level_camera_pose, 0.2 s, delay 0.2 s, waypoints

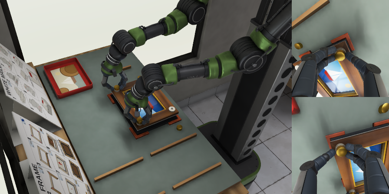R -88 928 983, 13 99 5, 92 -14 36, 22, tips 0 -20 146, 12 20 146, -12 19 147. L 19 928 794, 13 99 0, -99 13 3, 21, tips 0 20 146, 12 -18 147, -12 -18 147. Base. Camera 1886, 3 71 70, 100 -5 0
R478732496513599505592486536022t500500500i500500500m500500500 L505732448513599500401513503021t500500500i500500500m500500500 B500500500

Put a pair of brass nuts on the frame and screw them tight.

R478732496514599502598486514018i500501501m500495500 L505732448514599497404514525002t500491496i500507497m500508497
